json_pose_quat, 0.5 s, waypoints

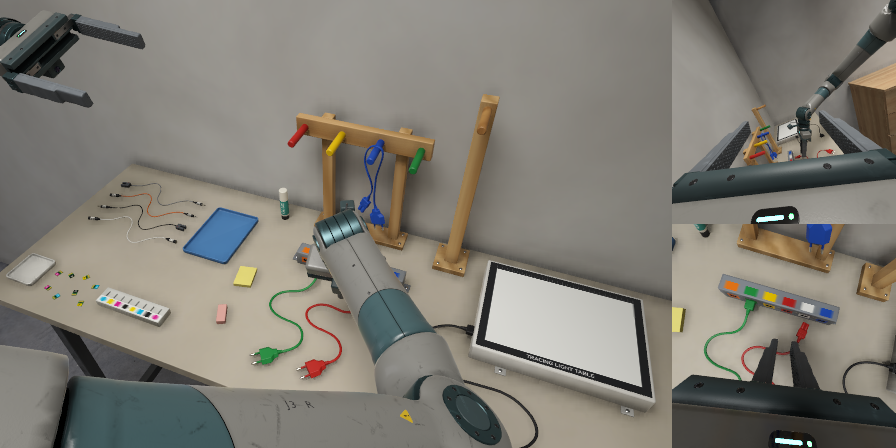R 664 -283 850, 36 8 -93, 19 -98 -1, 24. L 601 101 1263, 7 -100 -7, -96 -5 -26, 128. Camera 114 -499 1571, 67 30 -67, 41 -91 0
{"right": {"position": [0.664, -0.283, 0.850], "rotation": [0.021, -0.978, -0.094, -0.187], "gripper": 0.024}, "left": {"position": [0.601, 0.101, 1.263], "rotation": [0.396, 0.463, -0.566, 0.555], "gripper": 0.128}}

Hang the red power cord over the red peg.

{"right": {"position": [0.603, -0.215, 0.852], "rotation": [0.047, -0.956, -0.237, -0.165], "gripper": 0.020}}
